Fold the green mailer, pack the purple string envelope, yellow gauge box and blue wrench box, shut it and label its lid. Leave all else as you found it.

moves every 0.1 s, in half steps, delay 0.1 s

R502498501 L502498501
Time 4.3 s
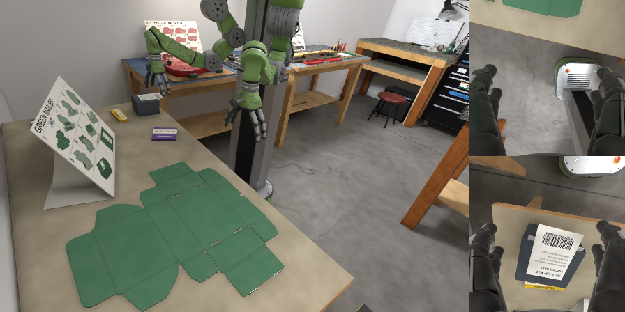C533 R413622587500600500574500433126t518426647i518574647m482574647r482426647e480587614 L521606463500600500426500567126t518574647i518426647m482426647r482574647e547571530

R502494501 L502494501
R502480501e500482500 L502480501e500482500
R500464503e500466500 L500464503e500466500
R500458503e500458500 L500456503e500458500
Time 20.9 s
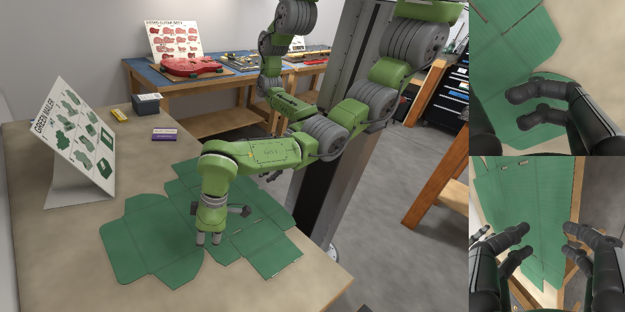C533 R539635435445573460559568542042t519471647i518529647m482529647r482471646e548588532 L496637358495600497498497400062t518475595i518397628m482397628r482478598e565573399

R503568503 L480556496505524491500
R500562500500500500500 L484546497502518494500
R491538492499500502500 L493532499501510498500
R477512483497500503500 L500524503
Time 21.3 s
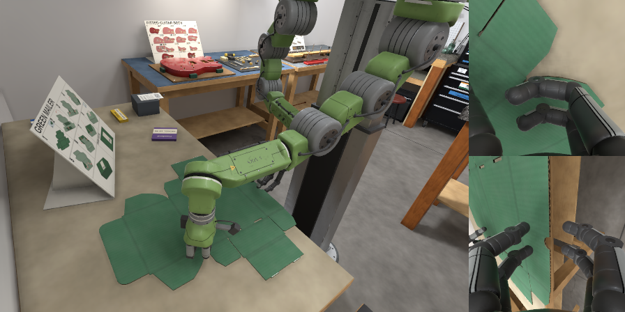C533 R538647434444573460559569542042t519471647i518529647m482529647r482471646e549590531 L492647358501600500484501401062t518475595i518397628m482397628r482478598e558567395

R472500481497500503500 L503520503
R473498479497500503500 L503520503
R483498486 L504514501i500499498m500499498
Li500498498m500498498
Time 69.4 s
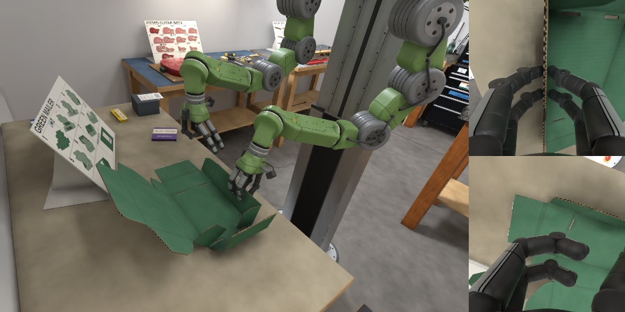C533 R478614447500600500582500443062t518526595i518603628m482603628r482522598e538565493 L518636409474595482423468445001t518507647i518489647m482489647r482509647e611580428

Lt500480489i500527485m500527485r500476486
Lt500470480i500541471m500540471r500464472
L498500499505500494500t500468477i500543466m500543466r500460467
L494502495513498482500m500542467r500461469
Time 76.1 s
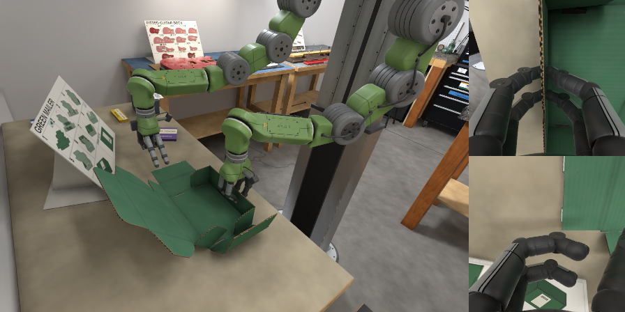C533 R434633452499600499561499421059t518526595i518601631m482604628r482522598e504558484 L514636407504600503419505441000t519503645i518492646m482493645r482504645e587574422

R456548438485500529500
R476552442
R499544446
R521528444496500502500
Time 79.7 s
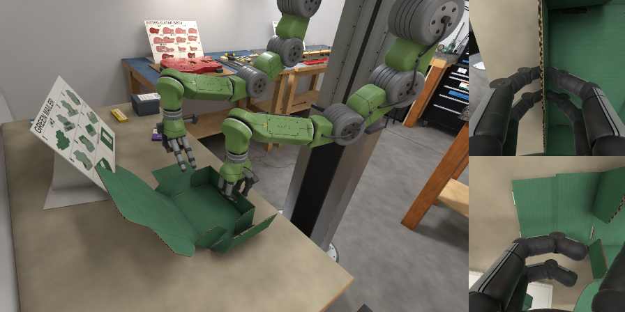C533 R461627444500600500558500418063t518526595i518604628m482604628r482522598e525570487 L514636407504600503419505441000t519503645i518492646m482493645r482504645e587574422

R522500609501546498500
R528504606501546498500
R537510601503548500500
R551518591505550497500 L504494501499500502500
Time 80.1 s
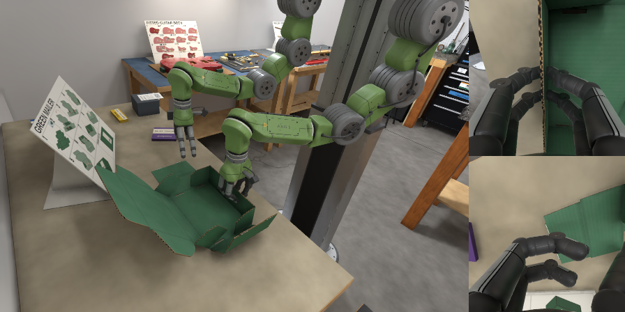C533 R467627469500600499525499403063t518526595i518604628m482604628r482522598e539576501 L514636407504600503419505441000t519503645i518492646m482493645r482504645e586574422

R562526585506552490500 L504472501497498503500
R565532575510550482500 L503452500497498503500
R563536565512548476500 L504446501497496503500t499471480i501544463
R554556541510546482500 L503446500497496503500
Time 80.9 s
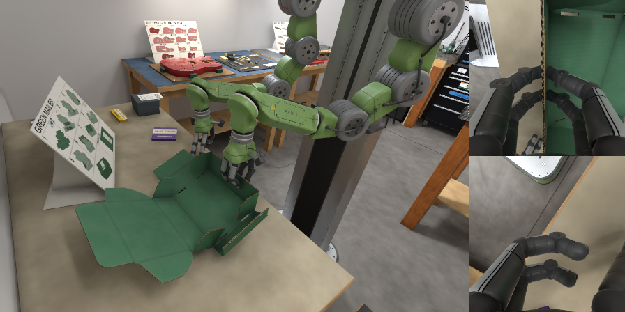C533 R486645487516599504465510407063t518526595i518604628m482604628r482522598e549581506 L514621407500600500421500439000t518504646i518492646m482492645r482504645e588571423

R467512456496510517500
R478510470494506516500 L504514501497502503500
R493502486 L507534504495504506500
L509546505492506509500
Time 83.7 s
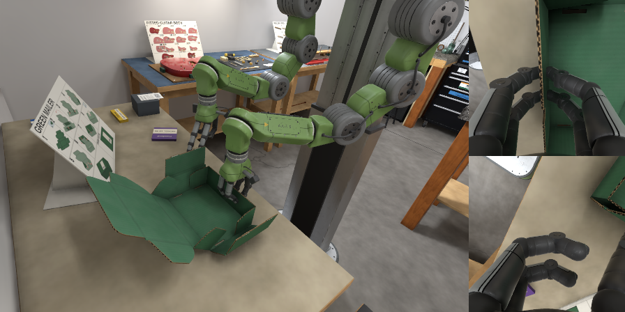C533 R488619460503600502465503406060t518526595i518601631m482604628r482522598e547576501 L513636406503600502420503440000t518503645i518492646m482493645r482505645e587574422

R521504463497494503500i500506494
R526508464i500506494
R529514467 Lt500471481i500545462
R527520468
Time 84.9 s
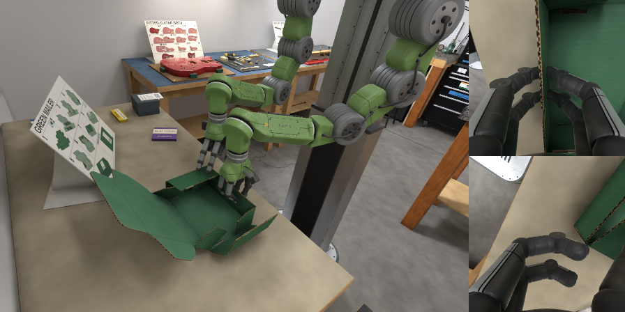C533 R495626448501600500468500405066t518526595i518607625m482604628r482522598e549580501 L513636406503600502420503440000t518503646i518492646m482493645r482505645e587574422

R458474551
R453490557
R451502560
R451506563502496501500m500501500
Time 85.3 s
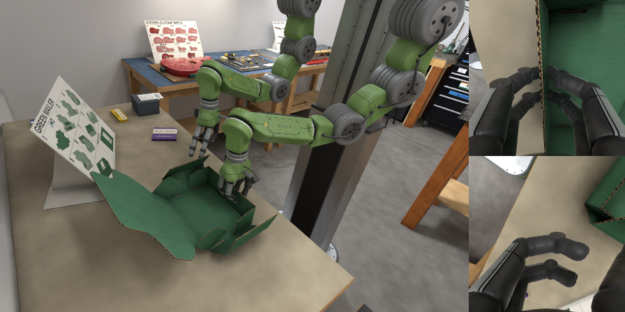C533 R488621458501600500468500405065t518526595i518607625m482603628r482522598e547578501 L513636406503600502420503440000t518504646i518492646m482493645r482505645e587574422

R450510576500486503500
R450508586500474503500
R451488560502468501500i500500501
R452460519502464501500i500499502
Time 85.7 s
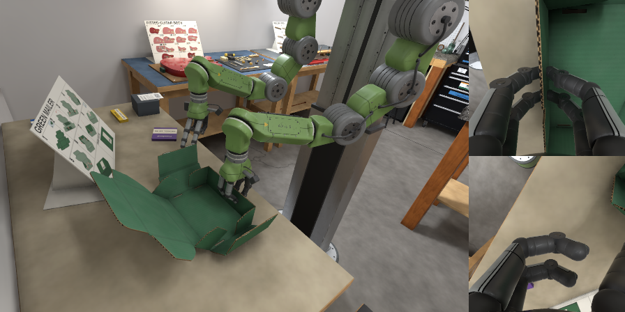C533 R477623474501600499478499403065t518526595i518606626m482604628r482522598e546578503 L513636406503600502420503440000t518504646i518492646m482493645r482505645e587574422

R451444495502464501500i500498502
R454444489502466501500i500498502
R468460491502476501500
hold
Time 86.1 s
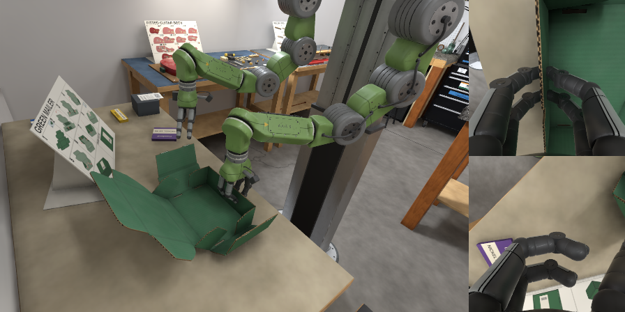C533 R467614476501600500503500400063t518526595i518604628m482604628r482522598e536572501 L513636406503600502420503440000t518503646i518492646m482493645r482505645e587574422

Ri500501499
hold
hold
R493490465500478500500t500497511i500477514m500476515r500494518 L503512500501498498500
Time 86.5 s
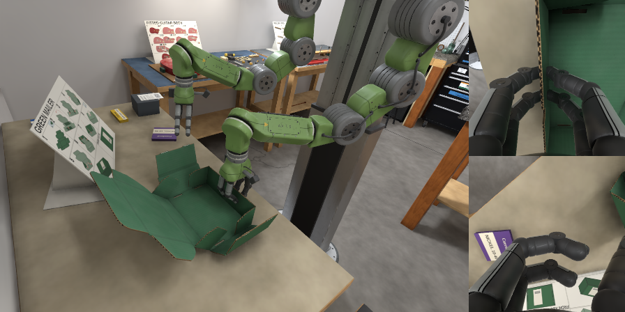C533 R465612475500600500508500400061t518526595i518602629m482604628r482522598e534571500 L513636406503600502420503440000t518504646i518492646m482493645r482505645e587574422

R486482430500458500500t500477539i500464517m500462518r500458549 L501512498501494498500
R486478412500450500500t500455548i500463514m500463514 L500510497501494498500
R495480411500454500500t500459535m500477505 L500510497501494498500
R514484410499464502500t500441515i500485501m500485501
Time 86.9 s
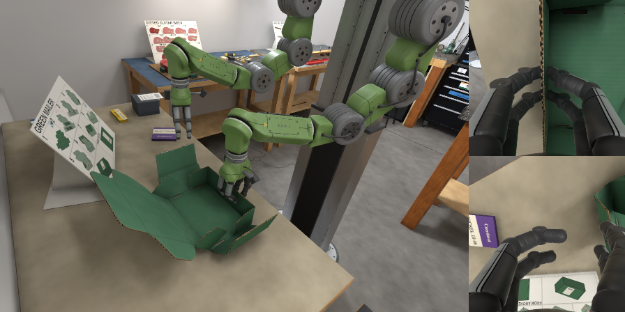C533 R463608461501600501535501406056t518495640i518567646m482567646r482488644e528566493 L513636406503600502422504438000t518504646i518492645m482493645r482505644e586574422

R534488408499472502500t500454503i500487500m500486500
R545492407497476500500t500468499i500488500m500487500
R547492406497478500500t500494497i500488500m500487500
R547492406498478499500t500509499i500488500m500487500 L504510501500498500500
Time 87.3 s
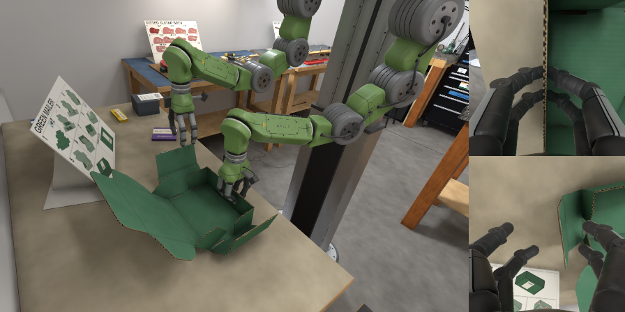C533 R469606442500600501554501416091t518444647i518551646m482550646r482480646e528565485 L513636406503600502422504437000t518504646i518492645m482493645r482505644e586574422

R543498410498480499500t500515500i500488500m500487500
R523522430498488499500t500515500i500488500m500488500e499496467
R504550453t500512500i500488500m500488500
R493564465t500512500i500488500m500488500
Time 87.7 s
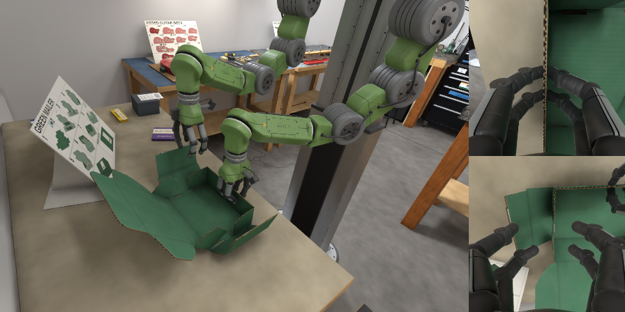C533 R476607426500600501563501422064t518459647i518539646m482537646r482480646e528564479 L513636406503600502423504437000t518504646i518492645m482493645r482505644e586574422

R491562468t500512500i500488500m500489500
R494538482497500503500t500512500i500488500m500490500
R500514494t500507500i500495500m500496500 Lt500470480i500544462r500463474
Rt500505500i500495500m500496500
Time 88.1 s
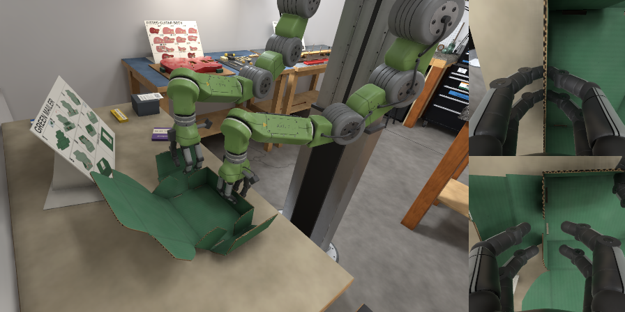C533 R474619419500600501563500423035t518474647i518525647m482524646r482480646e526566475 L513636406503600502422504437000t518504646i518492645m482493645r482505644e586574422

Rt500503499i500495499m500495499r500505499
R499500502t500512496i500482494m500483494r500518494
Rt500503499i500497499m500497499r500503499
R497500500t500499502i500504502m500504502r500494502
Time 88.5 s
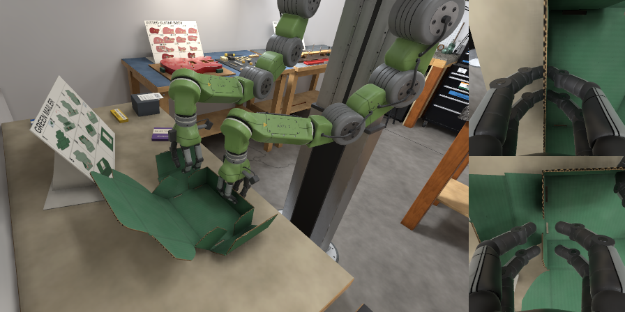C533 R474619420500600500563500423019t518481645i518516645m482516645r482486645e527566475 L513636406503600502422503437000t518504646i518492645m482493645r482505645e586574422

R496500502t500495502i500509503
R499500502m500505502
Rt500499500r500498500
hold
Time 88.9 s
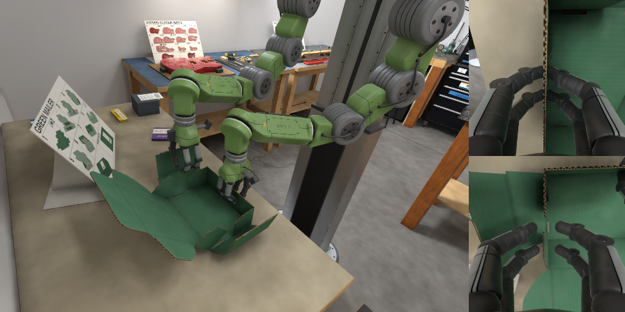C533 R474619420500600500563500423023t518480646i518519646m482519646r482481647e526566475 L513636406503600502422503437000t518504646i518492645m482493645r482505645e586574422

hold
R478522486
R458542475501500498500
R466540478
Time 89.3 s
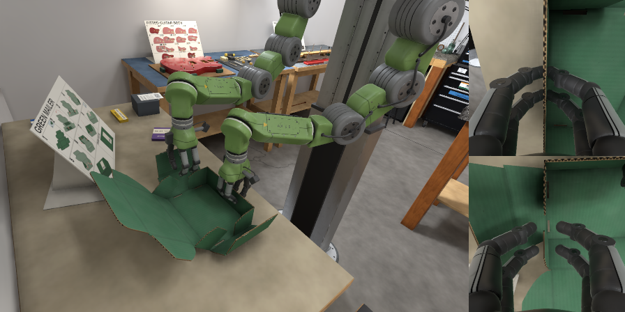C533 R471622418500600500563500423024t518480646i518520646m482519647r482480646e525566474 L513636406503600502423503437000t518504646i518492645m482493645r482505645e586574422

R485530490
R497526497
R500522500
R498512499
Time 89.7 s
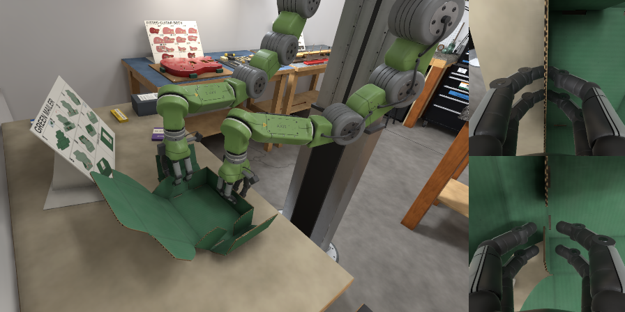C533 R468630416501600501563500423024t518480646i518520646m482519647r482480646e521565471 L513636406503600502423503437000t518504646i518492645m482493645r482505645e586574422

R498504499
hold
hold
hold
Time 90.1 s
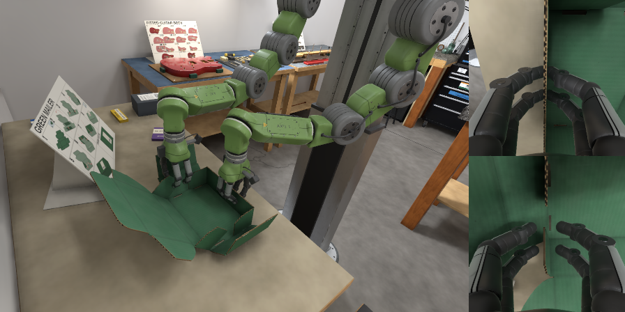C533 R467630416500600501563500423024t518480646i518520646m482519647r482480646e521565471 L513636406503600502423503437000t518504646i518492645m482493645r482505645e586574422

hold
hold
R503498500
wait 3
Rm500484495r500516495
Rm500482493r500518493
Rm500483492r500517492
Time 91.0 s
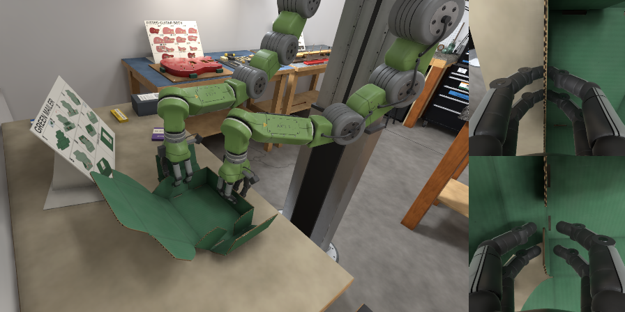C533 R468630416500600501563500423024t518480646i518520646m482512645r482488644e521565471 L513636406503600502423503437000t518504646i518492645m482493645r482505645e586574422

Rm500484491r500516491 Lt500469479m500541470
Rm500484491r500516491
Rm500484491r500516491
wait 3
R509502505
R515504510
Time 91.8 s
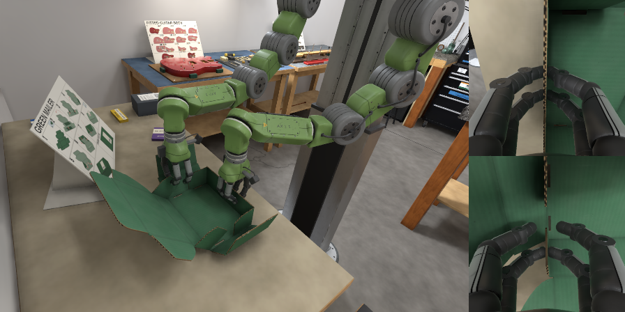C533 R468630416500600501563500423024t518480646i518520646m482507642r482493642e521565471 L513636406503600502423503437000t518504646i518492645m482493645r482505645e586574422

R518508513
R518508513
R518510513
R516512512
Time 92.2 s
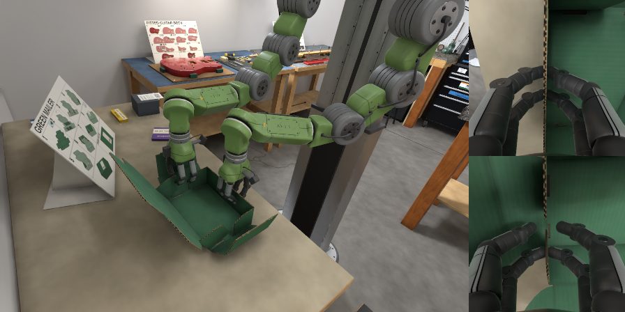C533 R471632418500600500563500423024t518480646i518520646m482507642r482493642e525568474 L513636406503600502423503437000t518504646i518492645m482493645r482505645e586574422

R518514510
R518514510
R515516510
R513518509
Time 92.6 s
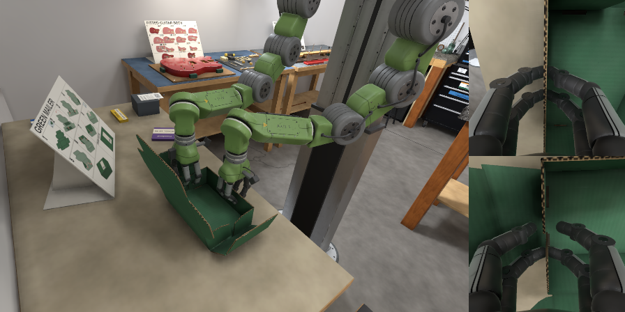C533 R474635420500600500563500423024t518480646i518520646m482507642r482493642e527570476 L513636406503600502423503437000t518504646i518492645m482493645r482505645e586574422

R513518509
R512518508
R507512504
hold
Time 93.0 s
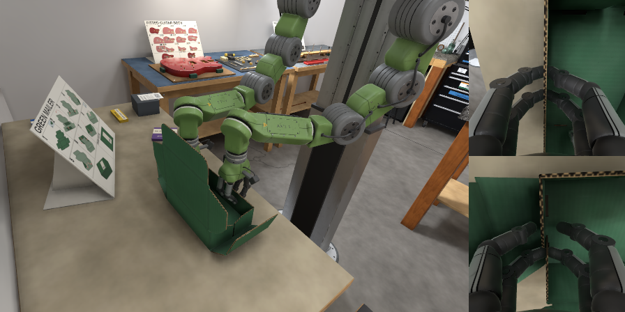C533 R476638422500600500563500423024t518480646i518520646m482507641r482493641e529572478 L513636406503600502423503437000t518504646i518492645m482493645r482505645e586574422

hold
Rt500508500i500491500
Rt500526491i500482493
Rt500526490i500482493
Rt500519491i500483492
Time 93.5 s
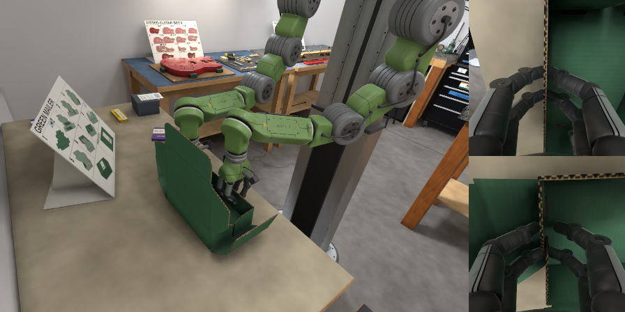C533 R477638422500600500563500423006t518490645i518512645m482507641r482493641e529572478 L513636406503600502423503437000t518504646i518492645m482493645r482505645e586574422

Rt500522486i500483491
Rt501525484
hold
Rt500521486i500480490
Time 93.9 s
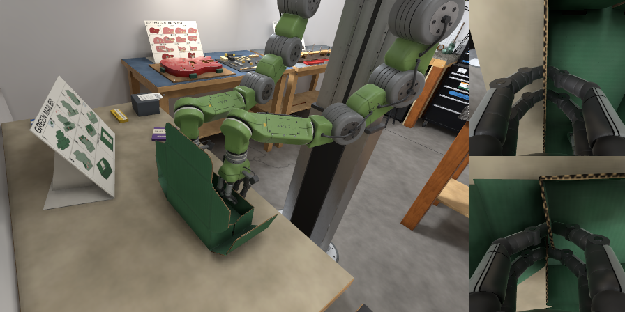C533 R477639422500600500563500423000t518500642i518513644m482507641r482493641e529572478 L513636406503600502423503437000t518504646i518492645m482493645r482505645e586574422

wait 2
Lt500483491i500526485m500523487r500480489
Lt501500500i500501500m500501500r500499500
Lt500501500i500499500m500499500r500501500
Lt500502500i500499500m500499500r500501500
R500500500500500500500 Li500499500m500499500r500501500
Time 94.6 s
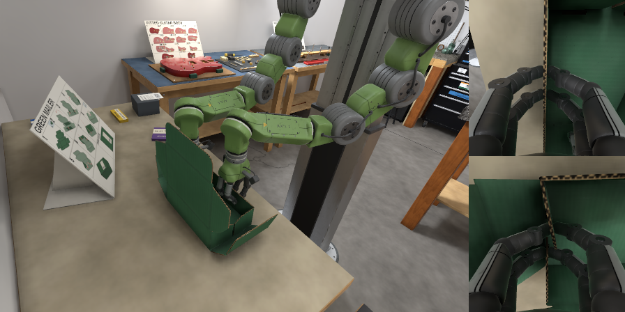C533 R477639422500600500564500423000t518501642i518514644m482507641r482493641e529572478 L513637406503600502423504437000t519507647i518490646m482491646r482507645e586574422

Lt500502500i500498500m500498500r500502500
Lt500510500i500491500m500491500r500509500
Lt500518499i500485500m500486500r500518500
Lt500519500i500482501m500482501r500520501
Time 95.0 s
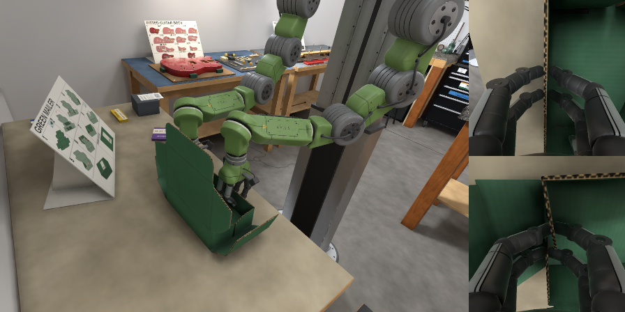C533 R476639421500600500564500423000t518502642i518514644m482507641r482493641e529572478 L513638406503600502423504436012t519513647i518485646m482486646r482512645e586574422

Lt500517500i500481501m500482501r500519501
Li500488500m500488500
Li500495500m500494500
hold
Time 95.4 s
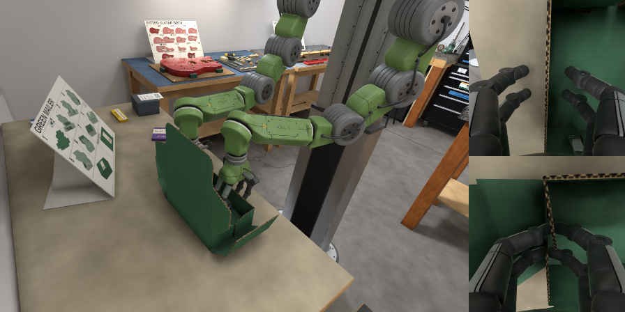C533 R476639421500600500564500423000t518502642i518515644m482507641r482493641e529572478 L513638406503600502423504436049t519532646i518467647m482468647r482532646e586574422

hold
L503486500
L503464500
L502442494499492502500
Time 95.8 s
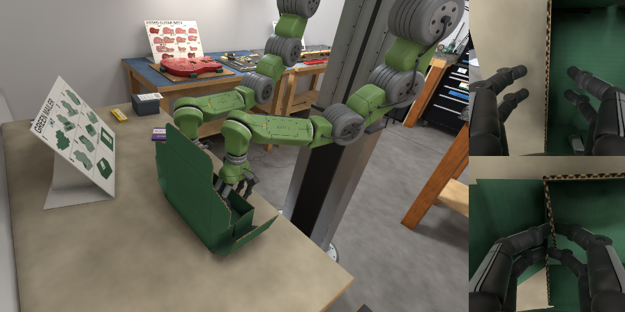C533 R476639422500600500564500423000t518502642i518515644m482507641r482493641e529572478 L513637406503600502423504436052t519534646i518466647m482466647r482534646e587574422

L503426484499480502500
L508418472497468503500
L510416461497458503500
L513432451499452502500
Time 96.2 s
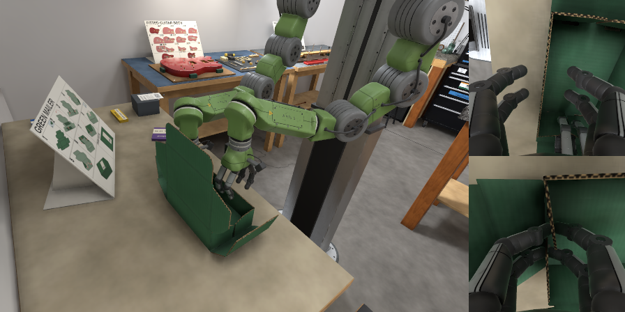C533 R476639422500600500564500423000t518502642i518515644m482507641r482493641e529572478 L514622402501600501432501427052t519534646i518466647m482466647r482534646e587570421

L516456445500448500500
L518474442498448499500
L520480440498450499500
L518480439500450500500
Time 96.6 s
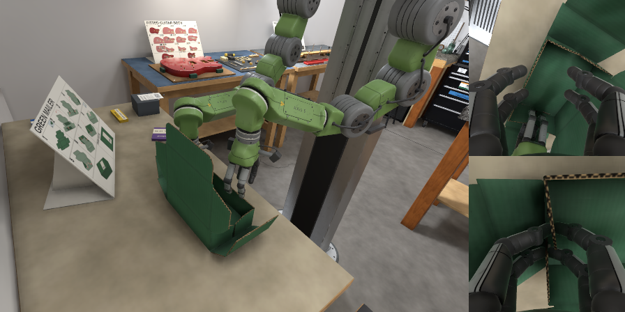C533 R476639422500600500564500423000t518502642i518515644m482507641r482493641e529572478 L517611389500600500467500406052t519534646i518466647m482466647r482534646e587564417

L517480441500448500500
L520480440498448499500
L524484441498450499500
L528490440500450500500
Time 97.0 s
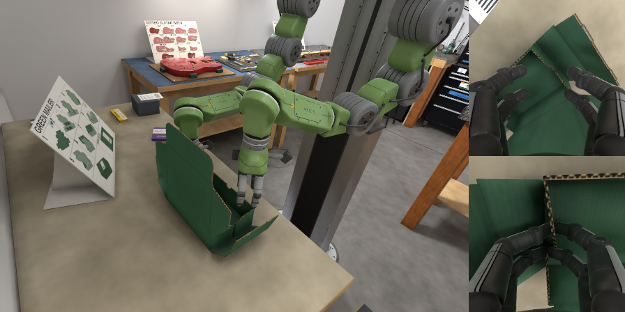C533 R476639422500600500564500423000t518502642i518515644m482507641r482493641e529572478 L521607376500600500504500400052t519534646i518466647m482466647r482534646e587561412

L534496439500450500500
L537496439498450499500
L538498438498448499500
L538502438500452500500
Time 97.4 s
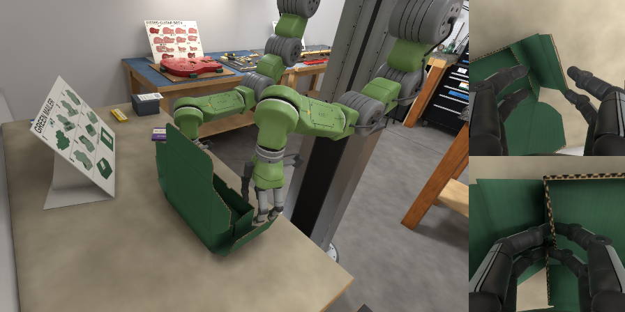C533 R476639422500600500564500423000t518502642i518515644m482507641r482493641e529572478 L527607365500600501536501407052t519534646i518466647m482466647r482534646e588559409

Re497496497 L539508436499456502500e507506474
L541528440497468500500
L542556449
L532582466
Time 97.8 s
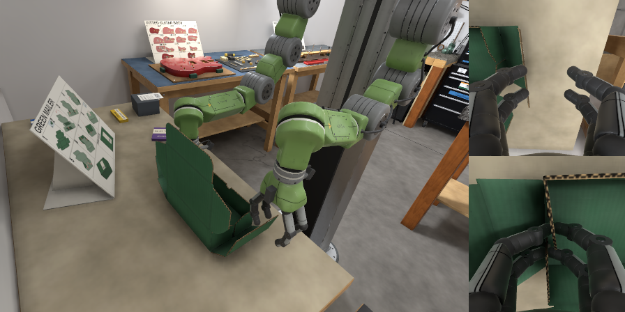C533 R476639422500600500564500423000t518502642i518515644m482507641r482493641e529572478 L535611350500600501564501423052t519534646i518466647m482466647r482534646e590561403

L513600488
L502584501
L499542504
L500510506
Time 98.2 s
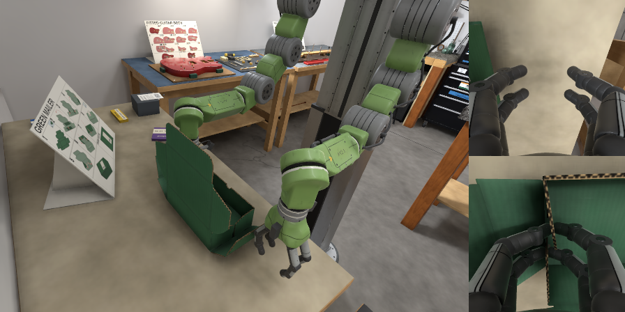C533 R476639421500600500564500423000t518502642i518515644m482507641r482493641e529572478 L538628346500600501564501423052t519534646i518466647m482466647r482534646e591566402

hold
hold
L500498500500500500500
L496500505
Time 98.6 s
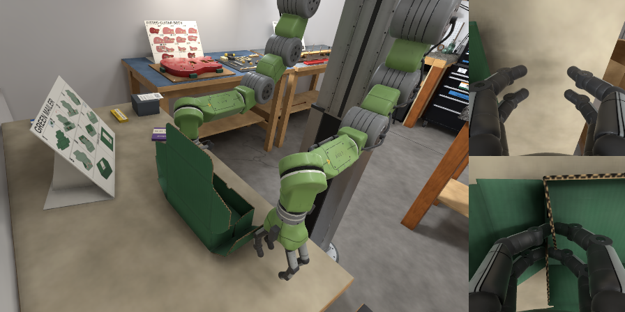C533 R476639422500600500564500423000t518502642i518515644m482507641r482493641e529572478 L538629347500600500564500423052t519534646i518466647m482466647r482534646e591567403

L479506524
L461510543
L458506546
L465496541
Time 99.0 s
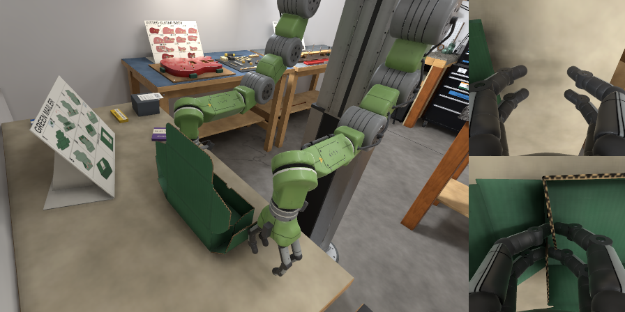C533 R476639421500600500564500423000t518502642i518515644m482507641r482493641e529572478 L533631352500600500564500423052t519534646i518466647m482466647r482534646e589567405

L473484535
L478476531
L477474530
L475474532
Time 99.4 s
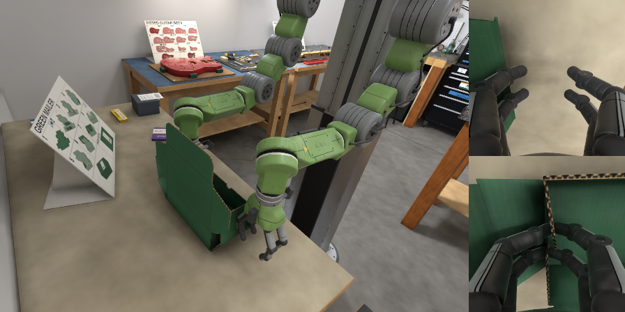C533 R476639422500600500564500423000t518502642i518515644m482507641r482493641e529572478 L527627359500600500564500423052t519534646i518466647m482466647r482534646e588566407

L474478533
L472484536
L472490536
L472492536
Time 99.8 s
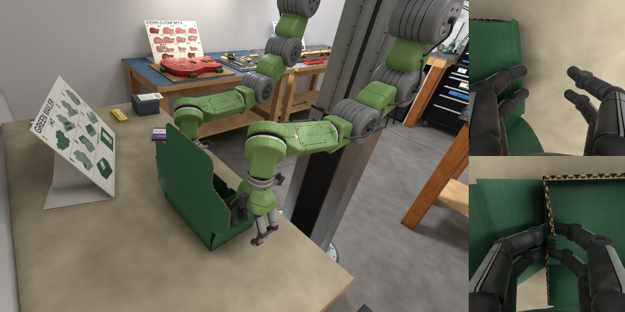C533 R476639421500600500564500423000t518502642i518515644m482507641r482493641e529572478 L522624365500600500564500423051t519534646i518467647m482466647r482534646e586565409

L472494536i500499500
L472498536
L474510536m500498500
L477522533m500496500
